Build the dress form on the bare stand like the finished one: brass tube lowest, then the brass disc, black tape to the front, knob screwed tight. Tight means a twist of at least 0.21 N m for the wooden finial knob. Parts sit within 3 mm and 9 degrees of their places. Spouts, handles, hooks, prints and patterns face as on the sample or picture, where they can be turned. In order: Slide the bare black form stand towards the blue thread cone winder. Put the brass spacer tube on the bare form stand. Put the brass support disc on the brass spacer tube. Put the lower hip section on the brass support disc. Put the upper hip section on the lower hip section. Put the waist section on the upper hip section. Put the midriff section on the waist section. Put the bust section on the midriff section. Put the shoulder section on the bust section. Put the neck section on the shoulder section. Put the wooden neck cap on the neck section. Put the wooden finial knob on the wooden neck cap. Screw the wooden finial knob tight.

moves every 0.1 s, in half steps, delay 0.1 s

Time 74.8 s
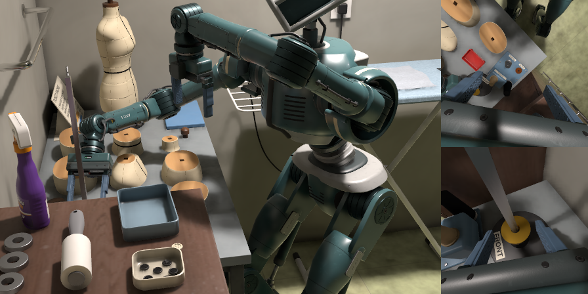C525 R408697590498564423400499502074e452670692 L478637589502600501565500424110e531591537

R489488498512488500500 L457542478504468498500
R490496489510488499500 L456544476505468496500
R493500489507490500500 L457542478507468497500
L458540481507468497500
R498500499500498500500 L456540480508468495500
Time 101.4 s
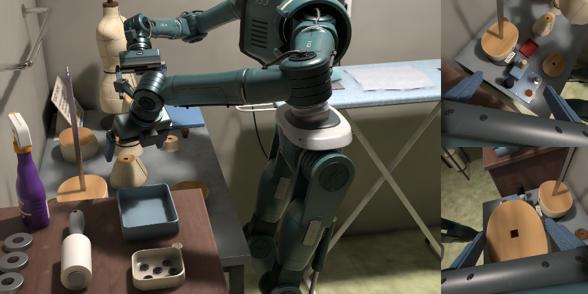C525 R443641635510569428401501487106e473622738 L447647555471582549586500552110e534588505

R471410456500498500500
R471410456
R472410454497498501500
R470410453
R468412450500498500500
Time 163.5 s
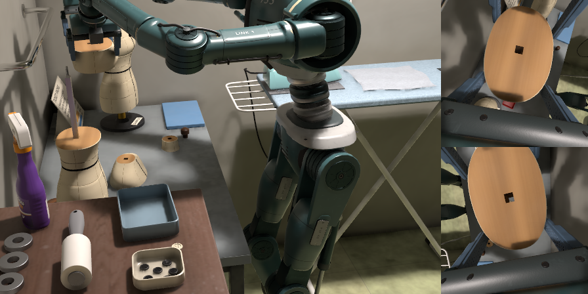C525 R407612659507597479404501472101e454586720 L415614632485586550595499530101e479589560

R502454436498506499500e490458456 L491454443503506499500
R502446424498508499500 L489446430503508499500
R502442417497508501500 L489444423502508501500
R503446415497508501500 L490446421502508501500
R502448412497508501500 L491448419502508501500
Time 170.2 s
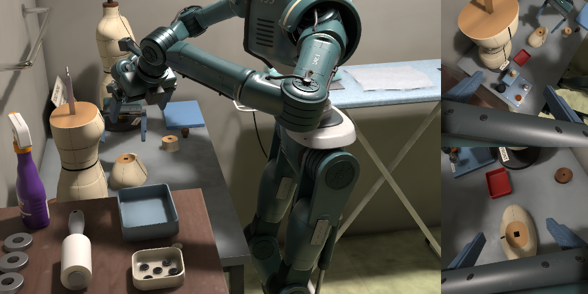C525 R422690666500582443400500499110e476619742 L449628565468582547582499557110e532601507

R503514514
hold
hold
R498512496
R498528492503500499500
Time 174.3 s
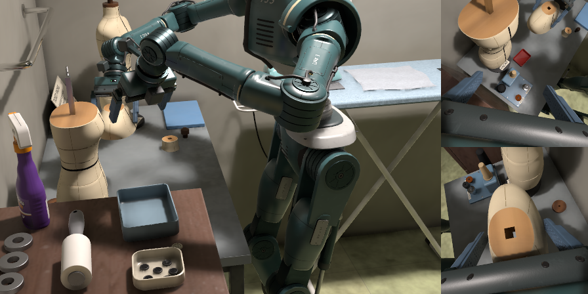C525 R420664645501582443400500498102e466612735 L449628565468582547582499557110e532601507

R496400457500496500500
R496400457500496500500
R495402459500496500500
R496400457498496499500
R496400457498496499500
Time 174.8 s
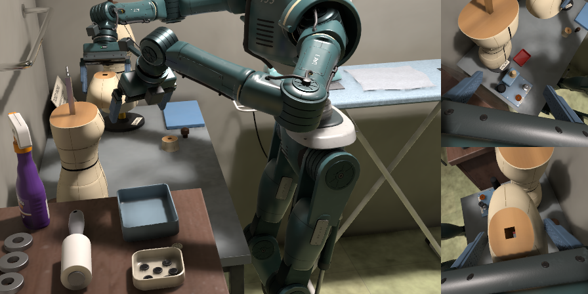C525 R419636633503582443400500495102e458603726 L449628565468582547582499557110e532601507

R496402457499494502500
R494404452499494502500
R491408445500496500500
R488416436500496500500
R485428425
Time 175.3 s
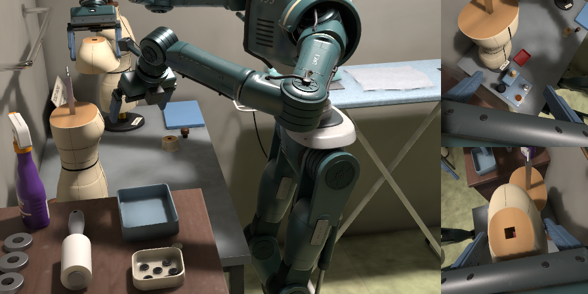C525 R417609620506582443400500490102e451590711 L449628565468582547582499557110e532601507

R481444413
R474462404
R472484405
R473502411
R478508433499502502500 L500500500
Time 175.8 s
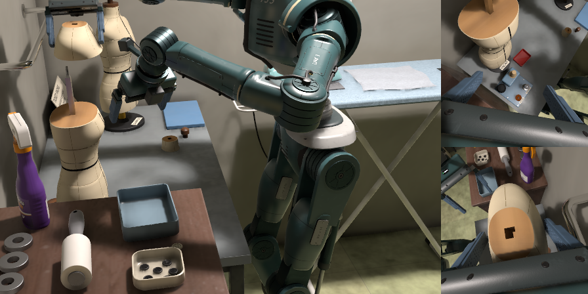C525 R411596596507582443401501489102e450579683 L449628565468582547582499557110e532601507

R483510459
R490506482499502502500
hold
hold
hold
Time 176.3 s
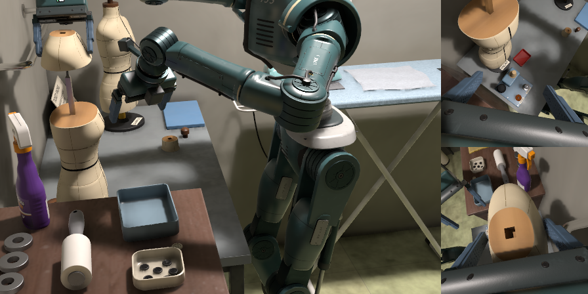C525 R408597585506582443401500490102e453576670 L449628565468582547582499557110e532601507

R499506502499500497500
R499512502500500496500
R500520500500500496500
R500526500
R500528500
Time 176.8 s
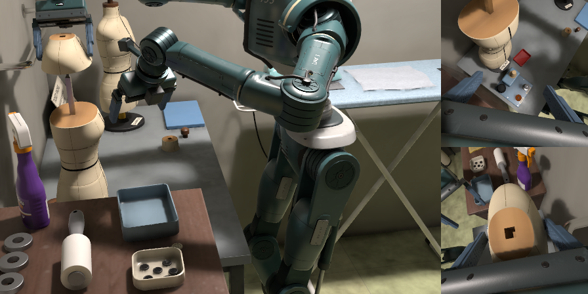C525 R408600586508582443401503490102e452578669 L449628565468582547582499557110e532601507

R500530500
R500528500
R500532500
R502546501
R500562500
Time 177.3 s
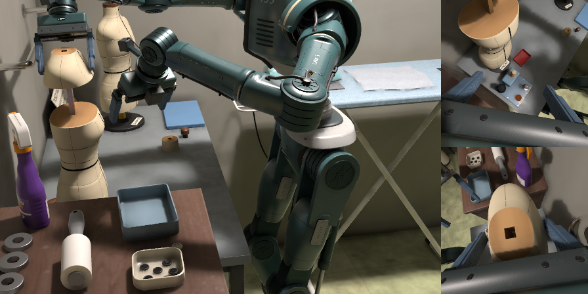C525 R408609585508582443401503490102e451583671 L449628565468582547582499557110e532601507

R500572500
R500572500
R502556501
R501538503
R499524502
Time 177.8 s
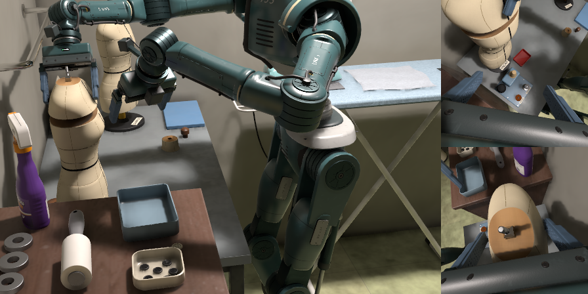C525 R408627585508582443401503490102e451593674 L449628565468582547582499557110e532601507

R500516500500500500510
R500508500
hold
hold
hold
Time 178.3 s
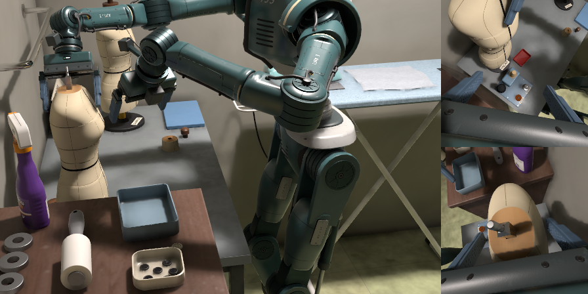C525 R408631586508582443401503490110e451595675 L449628565468582547582499557110e532601507

hold
R499488509
R497476517
R497474524
R498482529500502500500
R496500549502510501500
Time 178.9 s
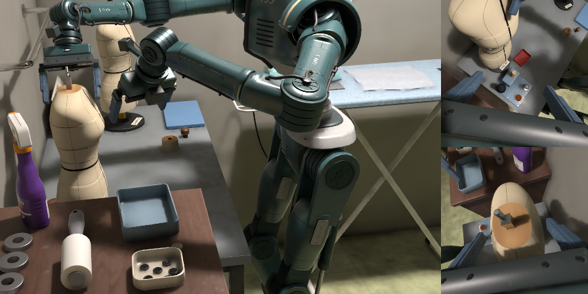C525 R407627590508582443401503490110e450594678 L449628565468582547582499557110e532601507

R498520569503516499500
R500534587503520499500
R500542596503522499500
R500546599504524500500
R501546597504524500500
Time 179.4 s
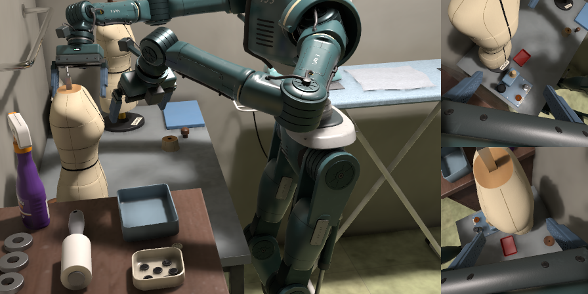C525 R407634612497583444400502508110e450599701 L449628565468582547582499557110e532601507

R507548596503522499500e528512595
R512550594503520499500
R518550593503518499500
R522550591503516499500
R527552589503514499500
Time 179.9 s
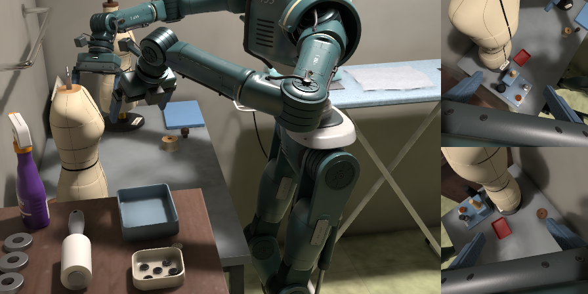C525 R410648638486584448404501528110e459603727 L449628565468582547582499557110e532601507

R534554586503512499468
R537554584503510499500
R541554582503508499500
R545556579501508498500
R547556580500508500500
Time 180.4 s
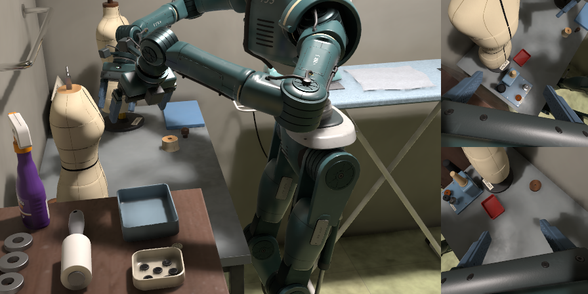C525 R421663662481585452407501538084e474605747 L449628565468582547582499557110e532601507

R547556580502508501500
R545554579503508499500
R546554578503510499500
R545556579503510499500
R545556579501510498500
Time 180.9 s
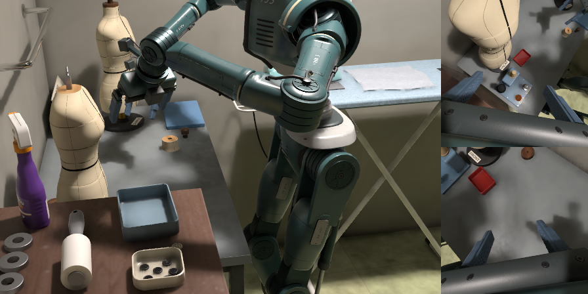C525 R434678684476586455411500546078e491601760 L449628565468582547582499557110e532601507

R547556580501510498500
R545556579503510499500
R545556579503512499500
R543554578502512501500
R539548571502510501500
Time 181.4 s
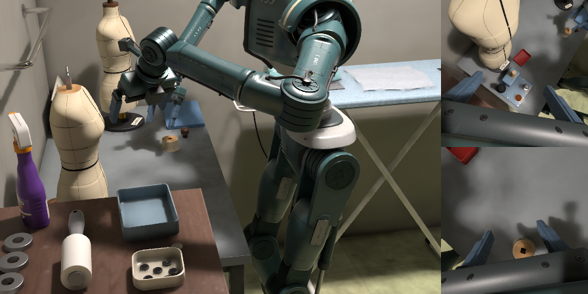C525 R447694706473587459416500555078e502594765 L449628565468582547582499557110e532601507

R529536553501506498500
R518522535501504498500
R510512518
hold
hold
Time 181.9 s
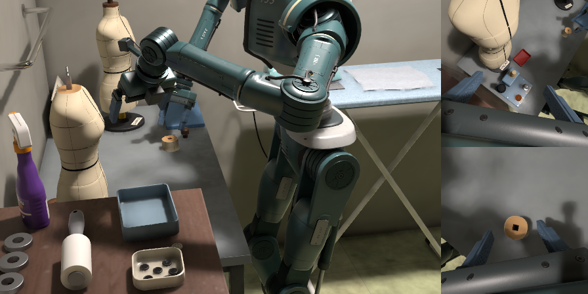C525 R453701717471587461419499558078e504592766 L449628565468582547582499557110e532601507

hold
hold
R498510496
R495524492500502500500
R494536491
R493542489
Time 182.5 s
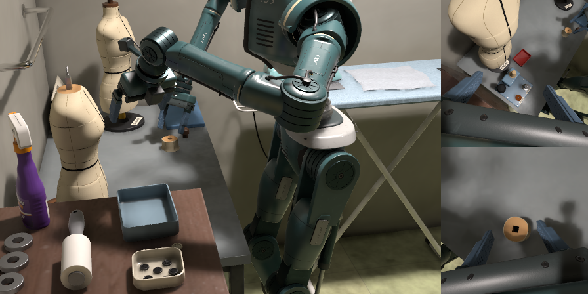C525 R452704716471587461419499559078e503595766 L449628565468582547582499557110e532601507

R495540492
R496532495
R497524498
R498518496
R498510499
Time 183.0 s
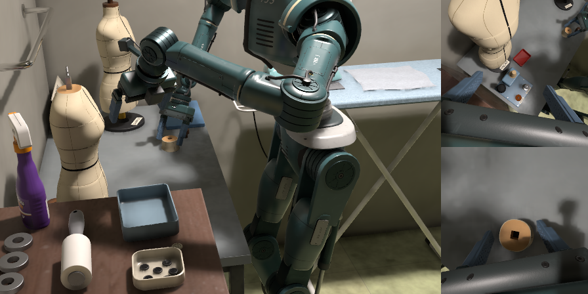C525 R451713714471587461419499559078e499602763 L449628565468582547582499557110e532601507

hold
hold
R500500500500500500460
R500500500500500500460
R500500500500500500460
R500500500500500500460
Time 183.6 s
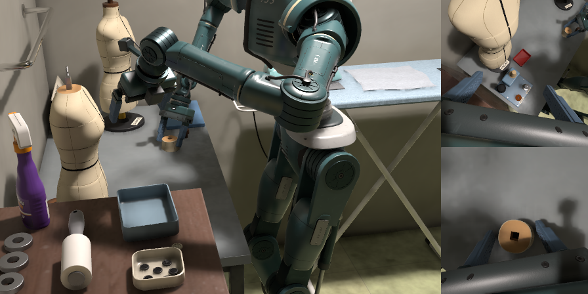C525 R451714714471587461419499559069e498604763 L449628565468582547582499557110e532601507

R500500500500500500460
R500500500500500500490
R500500500500500500490
R500500500500500500490
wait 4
R500486500
R500470500
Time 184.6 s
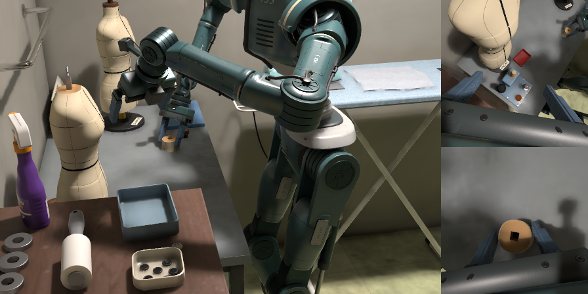C525 R451714714471587461419499559060e498604763 L449628565468582547582499557110e532601507

R498462496
R495458490
R489448472
R483438455
R479430442
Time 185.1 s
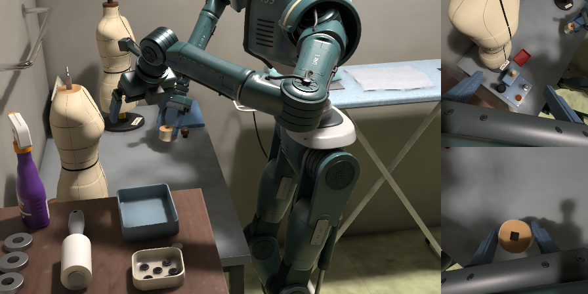C525 R449701710471587461419499559060e501597765 L449628565468582547582499557110e532601507

R476426436
R474424432
R474426432
R475426430
R475426430500502500500e468506487
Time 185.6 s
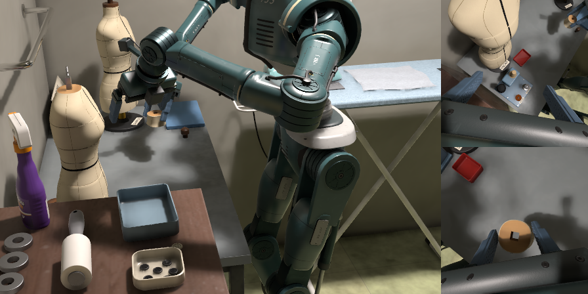C525 R442681692470587461420499559060e500596764 L449628565468582547582499557110e532601507

R475426430500506500500
R474426432499508502500
R475428430498508499500
R475428430498510499500
R475428430500512500500
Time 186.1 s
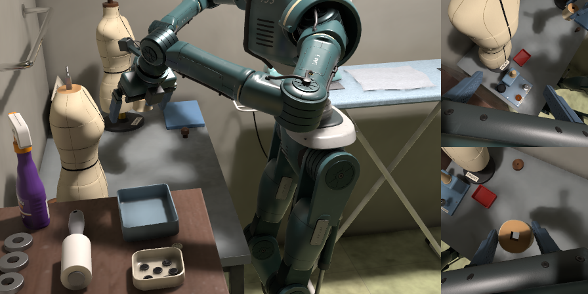C525 R434660672468587463424499565060e489599759 L449628565468582547582499557110e532601507

R473428429500514500500
R473428429500516500500
R474430428499518502500
R474434428499518502500
R473436425500514500500
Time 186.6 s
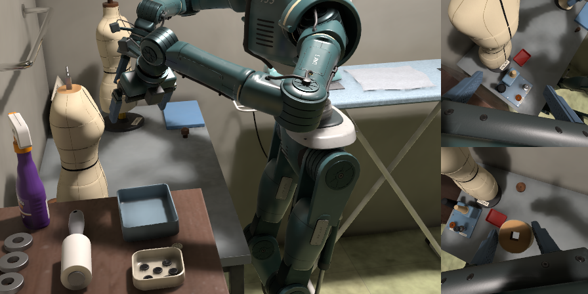C525 R427640652462587468435499576060e470602744 L449628565468582547582499557110e532601507

R473438422500512500500
R474438420500512500500
R472440419500512500500e453468408
R473442418499510502500e462464406
R473446418499508502500e470464404
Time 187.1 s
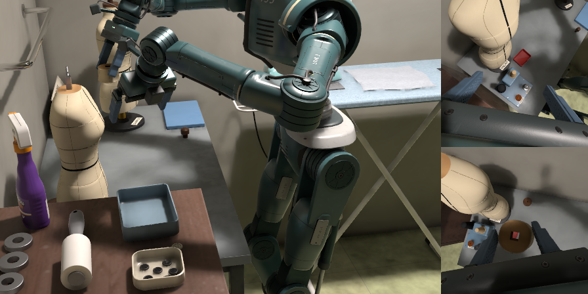C525 R419623630459587473444499583060e454597719 L449628565468582547582499557110e532601507

R474448416500508500500
R472448415499506502500
R472448415499506502500
R472448415499506502500
R472450415499504502500
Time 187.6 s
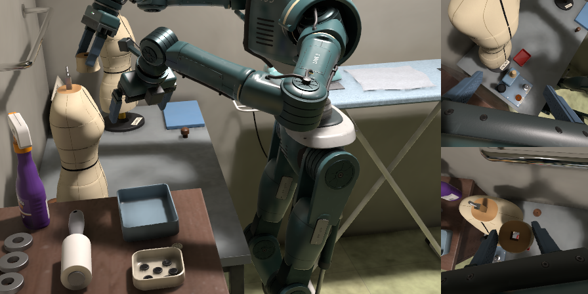C525 R412608607457587476451499587060e448587692 L449628565468582547582499557110e532600507

R474454416499504502500
R474458423499504502500
R481468444
R488480458
R494492475
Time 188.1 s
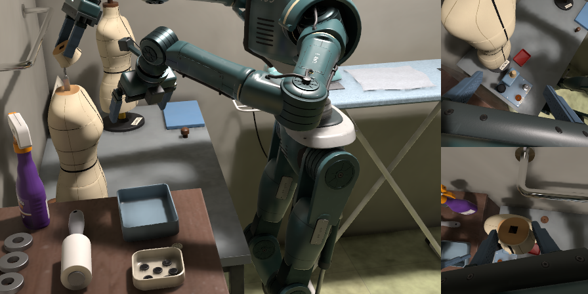C525 R406597589455587479454498589060e453576668 L449628565468582547582499557110e532600507

R498498487497500501500
hold
hold
R501500494496498500500
hold
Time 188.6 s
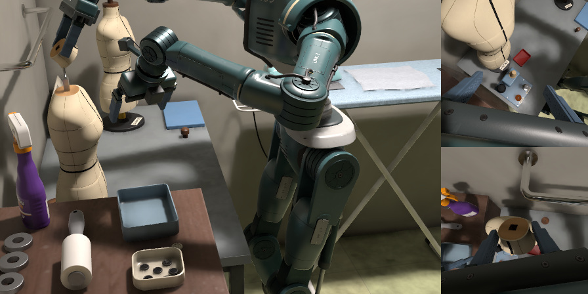C525 R405596587455587479454497589060e455574664 L449628565468582547582499557110e532600507

Re501478510
Re503462514
R501502494e505460515
Re506462513
Re507464507
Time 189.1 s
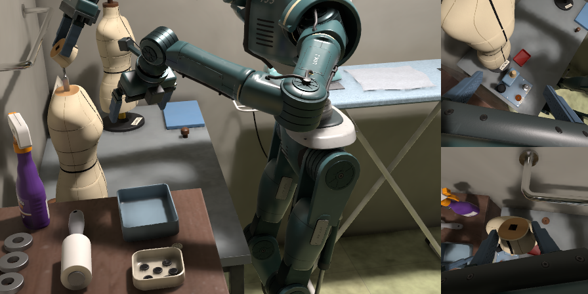C525 R405596587455587479454498589060e456567666 L449628565468582547582499557110e532601507

R500506493e511464505
R500508493e512464503
Re513466501
hold
hold
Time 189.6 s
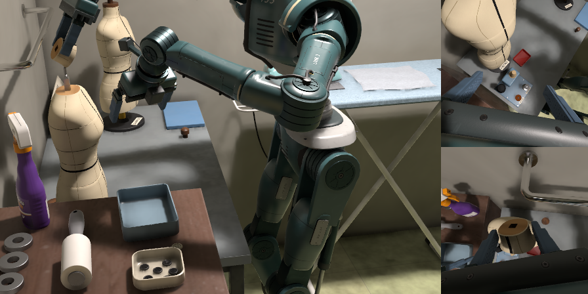C525 R405595587454586479454498589060e460557667 L450628565468582547582499557110e532601507

hold
R501506494496498502500
R502502492494500506500
R502498492491500511500
R499498497492500514500
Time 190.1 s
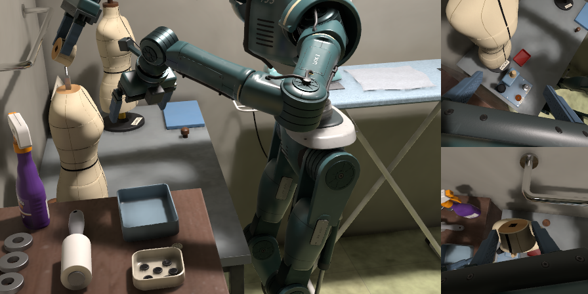C525 R405595586451584477454498589060e460555668 L449628565468582547582499557110e532601507

R498494503493502515500
R500494504492502516500e504480521
R502496501492500516500
R502498501493500515500
R502500501493502515500
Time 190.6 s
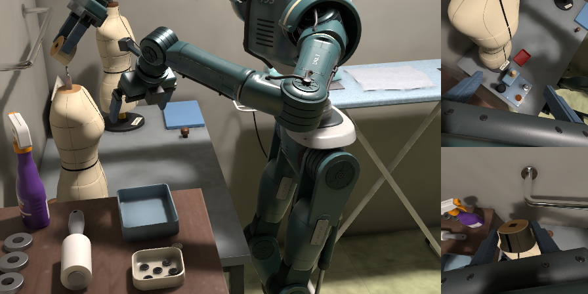C525 R405593586439574471455498589060e460551674 L449628565468582547582499557110e532601507

R500500500492500516500
R500498500492500516500
R502500501492500514500
R502500501492500514500
R500502500492500514500
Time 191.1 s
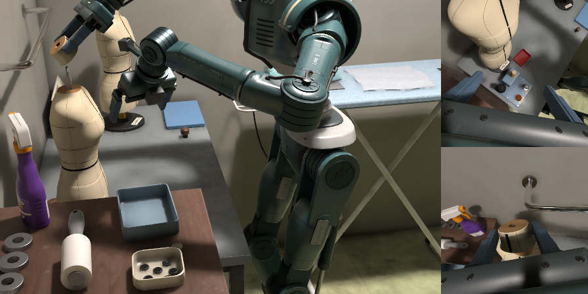C525 R406593586429562466456498590060e460549677 L449628565468582547582499557110e532601507

R501502498491500515500
R502502501491498515500
R502502501492498514500e501496506
R500502500492498514500
R501504498491498515500
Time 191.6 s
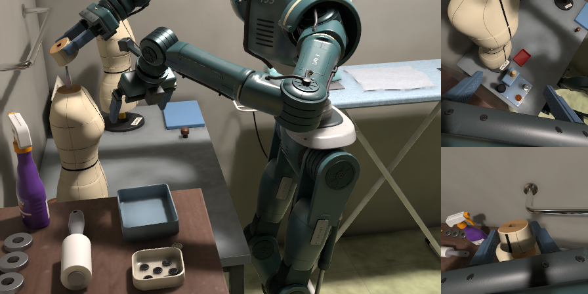C525 R406594586421548461455500589060e460548679 L449628565468582547582499557110e532601507

R500504500491500515500
R500504500492500514500
R503506499492498514500
R502506501493498512500
R500506500495498509500
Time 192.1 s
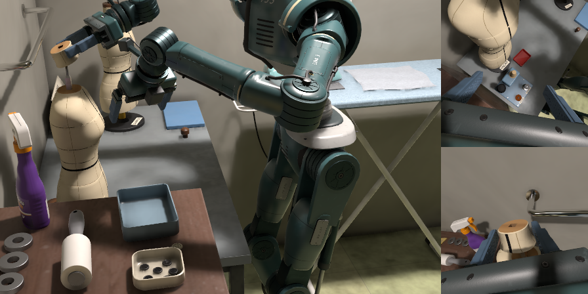C525 R406595586416533456454501589060e459551680 L449628565468582547582499557110e532601507

R501502498497498505500e498502499
Re501498498
hold
hold
R494504501
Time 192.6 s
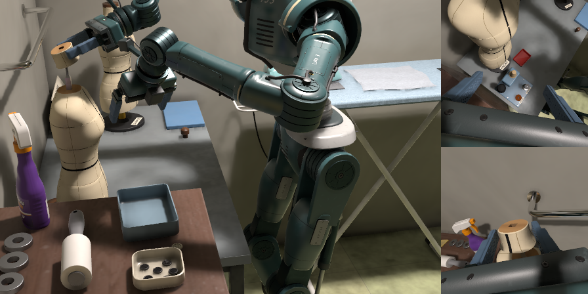C525 R406595586416529455453501588060e458552681 L449628565468582547582499557110e532601507

R492506502
R493508500
R497510501
R500512500
R500512500
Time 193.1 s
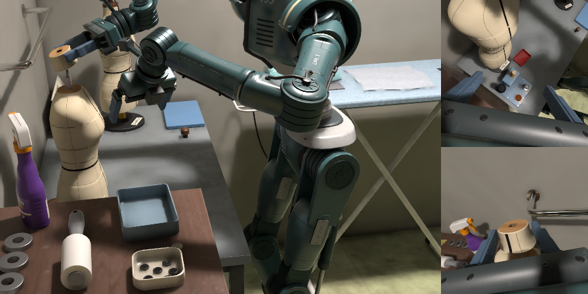C525 R405597586416529454453501588060e457554681 L449628565468582547582499557110e532601507

R500512500
R500512500
hold
hold
hold
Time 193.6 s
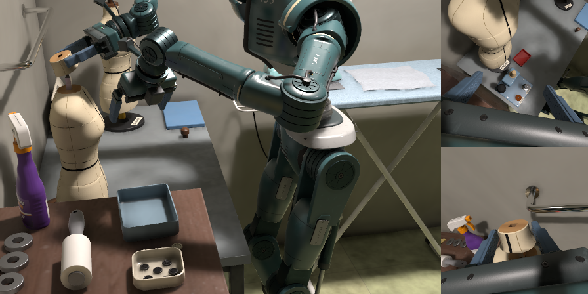C525 R405600586416529455453501588060e457555680 L449628565468582547582499557110e532601507

R503502502
R505504503
R505506503
R505506503e501498498
R505508503e501498498
R506508501
